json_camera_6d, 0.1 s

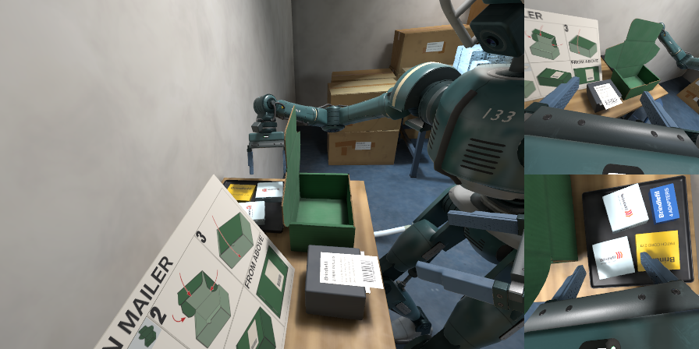R 20 -14 877, 4 100 7, -99 3 13, 98. L 241 90 357, -63 -2 78, 70 -44 56, 110. Base. Camera 1334, -11 -85 -52
{"right": {"position": [0.020, -0.014, 0.877], "rotation": [-0.129, 0.077, -0.989, -0.991, 0.034, 0.131], "gripper": 0.098}, "left": {"position": [0.241, 0.090, 0.357], "rotation": [-0.329, -0.897, -0.294, 0.704, -0.441, 0.557], "gripper": 0.110}, "base": [0.000, 0.000, 0.000]}

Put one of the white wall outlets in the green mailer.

{"right": {"position": [0.020, -0.010, 0.876], "rotation": [-0.125, 0.077, -0.989, -0.991, 0.036, 0.128], "gripper": 0.098}, "left": {"position": [0.241, 0.090, 0.357], "rotation": [-0.329, -0.897, -0.294, 0.704, -0.441, 0.557], "gripper": 0.110}, "base": [0.000, 0.000, 0.000]}
